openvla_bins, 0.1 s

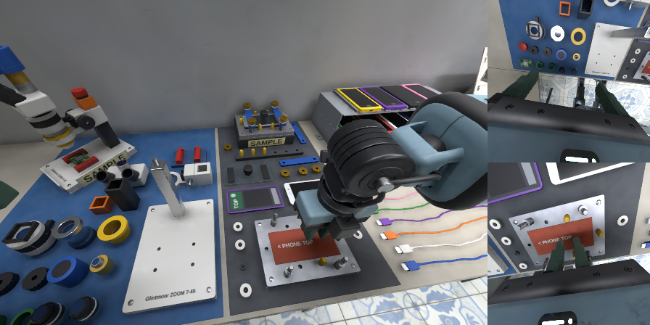R 145 141 367, -1 70 71, 99 -10 11, 18. L -305 33 179, -1 70 71, 100 -2 3, 110. Base. Camera 415, 0 -71 -71

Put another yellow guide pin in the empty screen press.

123 116 140 128 128 128 46 128 128 128 128 128 128 255 128 128 128
